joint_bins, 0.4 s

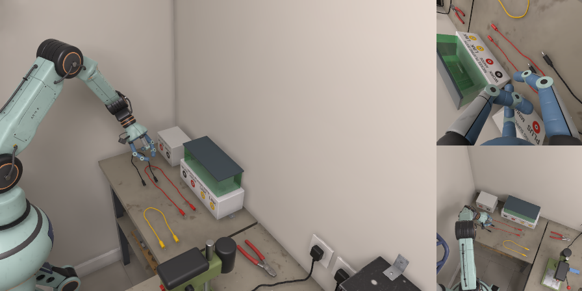R joints -28 39 100 -58 54 -26, 502 101 143, 27 -58 -77, -4 79 -61, 26, tips 0 29 102, 15 9 146, -15 9 146. Torso joints 280. Camera 50 -990 1047, 48 66 -58, 83 -55 6

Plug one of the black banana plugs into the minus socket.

128 159 108 125 137 96 46 128 128 128 128 128 128 128 128 128 128
